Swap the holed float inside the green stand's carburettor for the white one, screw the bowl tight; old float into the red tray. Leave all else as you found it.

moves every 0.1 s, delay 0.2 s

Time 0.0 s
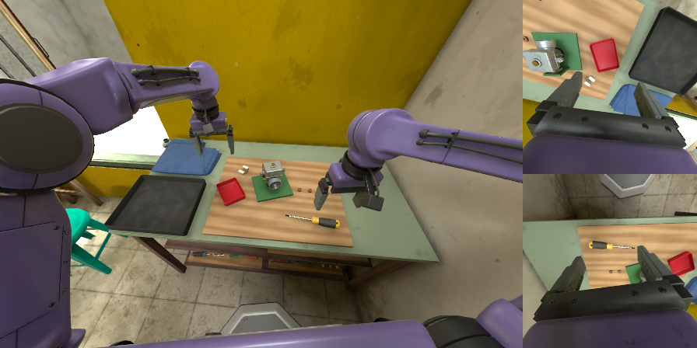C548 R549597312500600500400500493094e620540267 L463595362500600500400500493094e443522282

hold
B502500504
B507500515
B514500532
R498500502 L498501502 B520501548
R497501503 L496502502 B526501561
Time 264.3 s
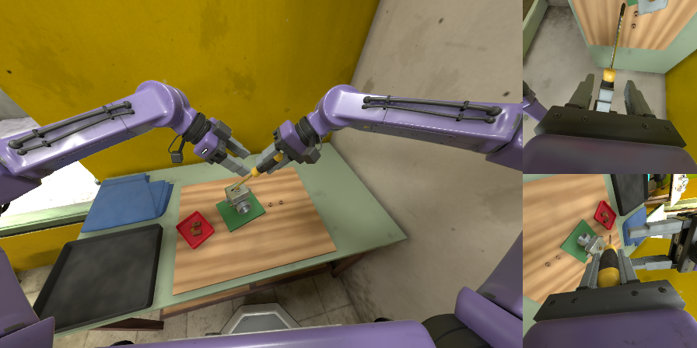C548 R501582332431572497428431495029e604534282 L492582332568573502495501600055e389552279

L512514500
L507509500
hold
hold
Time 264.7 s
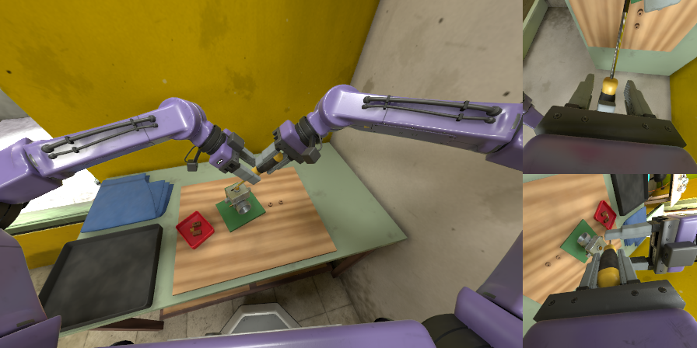C548 R501582332431572497428431495029e604534282 L498588332568574502496501600055e392553282

hold
L501500500500500500460
L501500500500500500460
L500500500500500500460
L500499499500500500473
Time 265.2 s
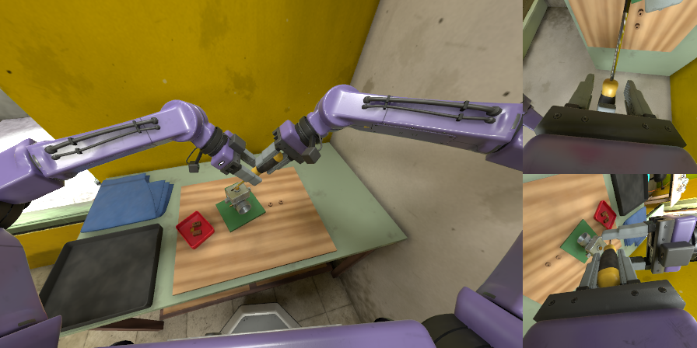C548 R501582332431572497428431495029e604534282 L498588332568573502496501600034e392553283

hold
hold
L500500500
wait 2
R500500500500500500528
hold
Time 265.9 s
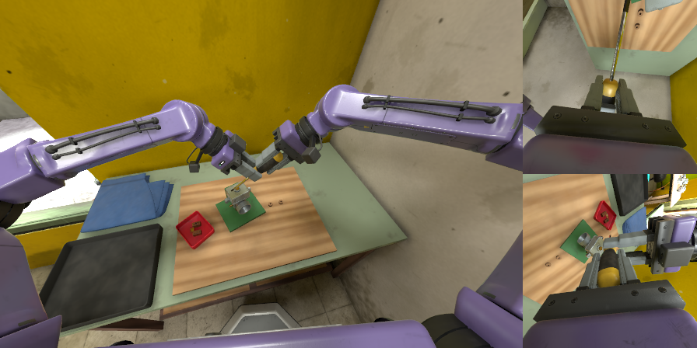C548 R501582332431572497428431495029e604534282 L498588332568574502496501600027e392553283

hold
R500500500
R503496500
R510490500
R519480500
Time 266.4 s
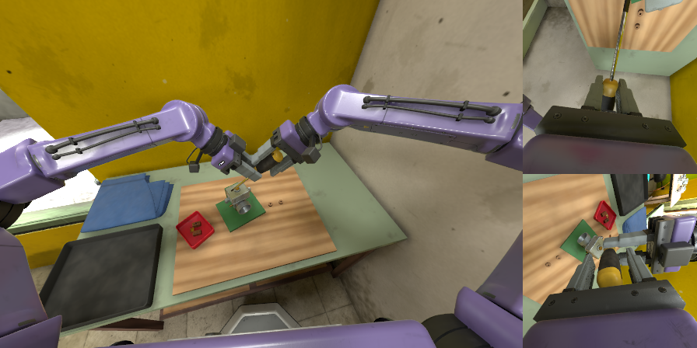C548 R501582332431572497428431495057e605534282 L498588332568574502496501600027e392553282

R529470500
R535464500 L504502497500500501500
R538461500 L511507495500500504500
R538460500e515504483 L521515490500499509500
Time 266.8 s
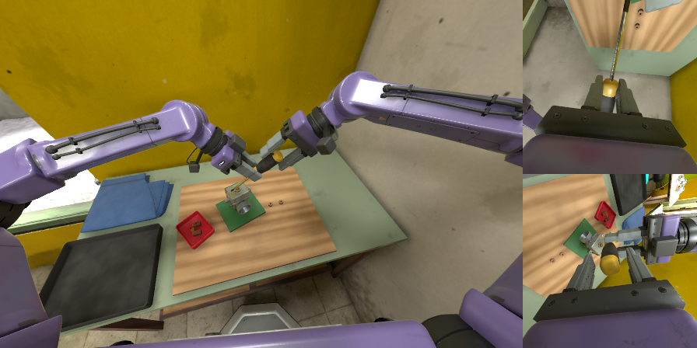C548 R509573332431572497428431495057e609534277 L498588332568574502496501600027e392553283

R539459501e513505485 L531524485500499515500
R539460501 L536534482500499518500
R539460501 L536542483500499520500e551480521
R535464501 L531547485499499520500e554485520
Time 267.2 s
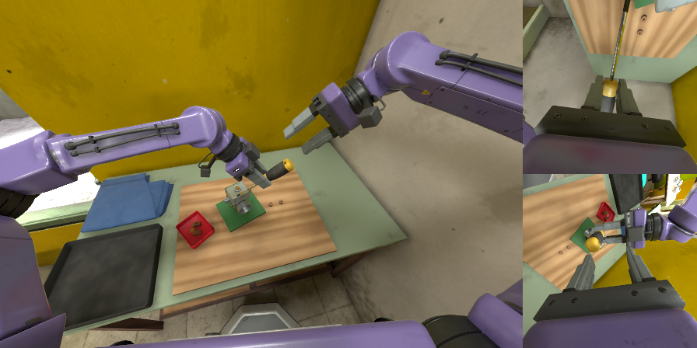C548 R523559333431572497428431495057e614535271 L508596327556583502495501600027e402546287

R528470501 L527550486499498520500e557490518
R518480501 L525552487499498520500
R509490500 L525552487500498520500
L525552487500499519500
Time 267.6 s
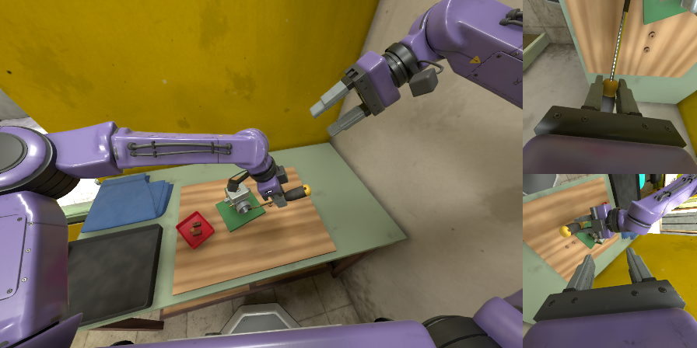C548 R534548333431572497428431495057e616535268 L518613322534594501493501600027e422542294

L525552486500499519500e568509506
L523552487499499518500e565518504
R499499500 L520553489499499516500e559525502
L514549493500499511500e544525501
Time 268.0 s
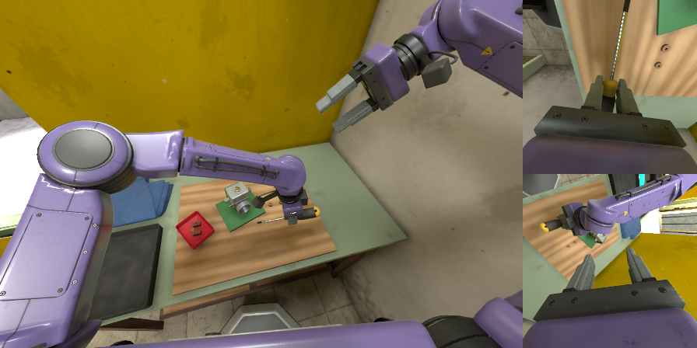C548 R534547333431572497428431495057e616535268 L527632318510599501492500600027e446545297

L507542496e527523502
L502529498
L499516499500500500500
hold
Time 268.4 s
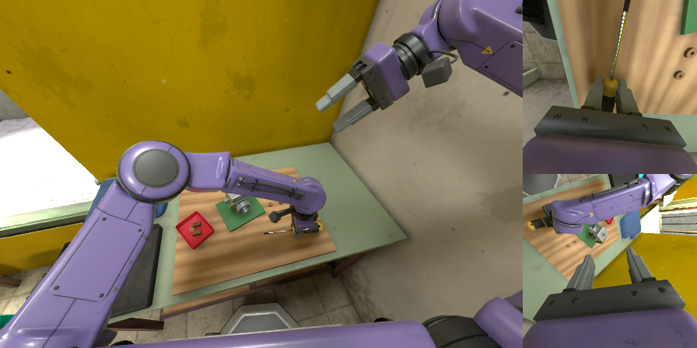C548 R534547333431572497428431495057e615535268 L530648316500600500491500600027e458553297

L500501500
hold
hold
hold
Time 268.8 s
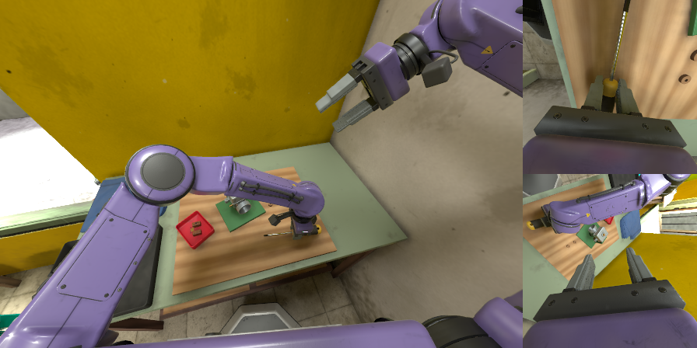C548 R534547333431572497428431495057e615535268 L530649316500600500491500600027e459554298

L499503500
L499507501
L499513501
L500516500
L500515500
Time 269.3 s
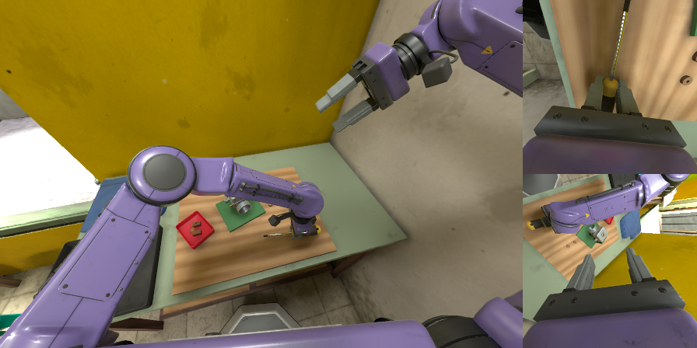C548 R534547333431572497428431495057e616535268 L530651316500600500491500600027e459555298

L500510500
hold
L500501500
hold
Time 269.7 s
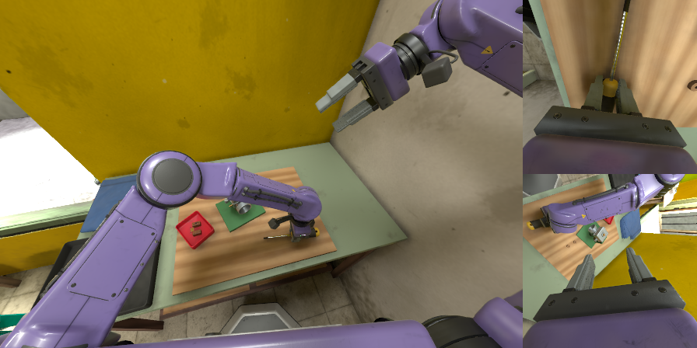C548 R534547333431572497428431495057e615535268 L530656316500600500491500600027e460557298

hold
L500501500500500500533
hold
hold
hold
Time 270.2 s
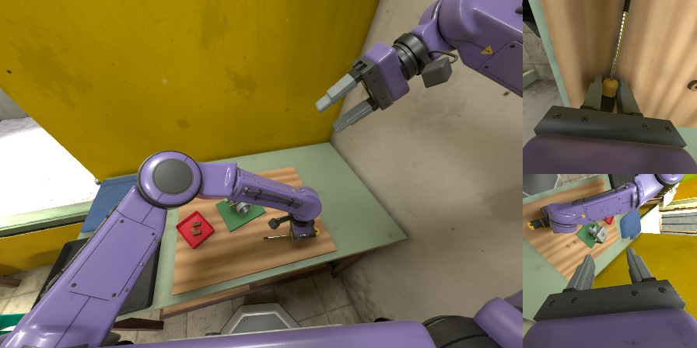C548 R534547333431572497428431495057e616535268 L530656316500600500491500600059e461557298

L500496499
L500490500
L500479500
L500468500e491484498
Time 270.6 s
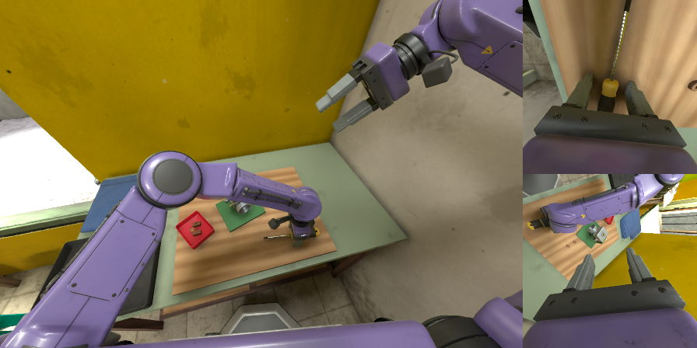C548 R534547333431572497428431495057e616535268 L530655316500600500491500600060e460556298

L500460500e489480497
L499456500e488479496
L499455500
L499455500
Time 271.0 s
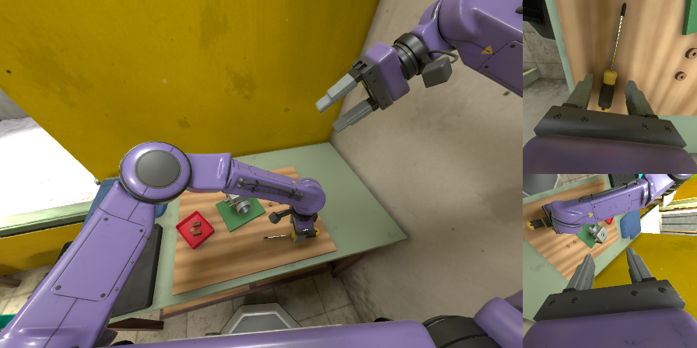C548 R534547333431572497428431495057e616535268 L530642316501600500491500600060e457550297

L500461499
L500469500
L500481500
hold
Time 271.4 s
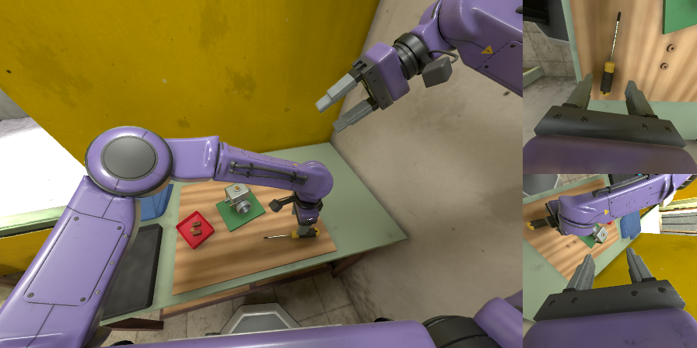C548 R534547333431572497428431495057e615535268 L530629316501600500491500600060e455544295

L500497500
hold
hold
hold
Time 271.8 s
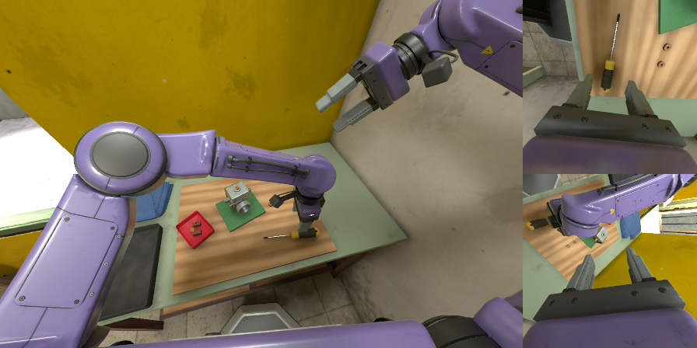C548 R534547333431572497428431495057e615535268 L530625316500600500491500600060e454541294

hold
hold
hold
hold
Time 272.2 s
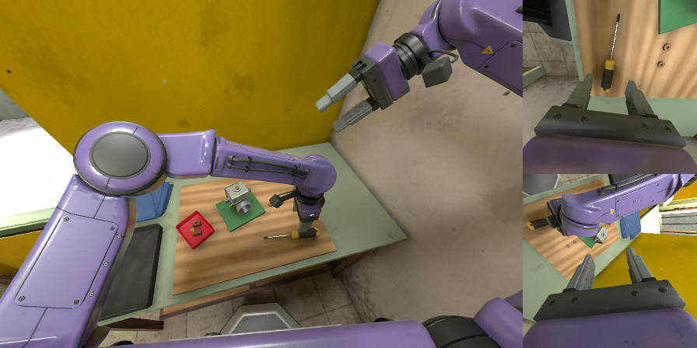C548 R534547333431572497428431495057e615535268 L530625316500600500491500600060e454541294

hold
hold
hold
hold
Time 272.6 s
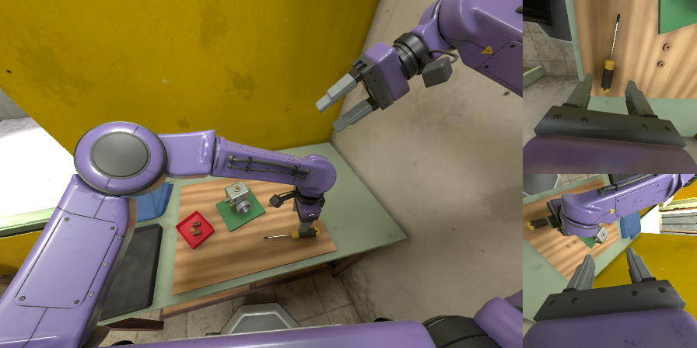C548 R534547333431572497428431495057e615535268 L530625316500600500491500600060e454541294

done
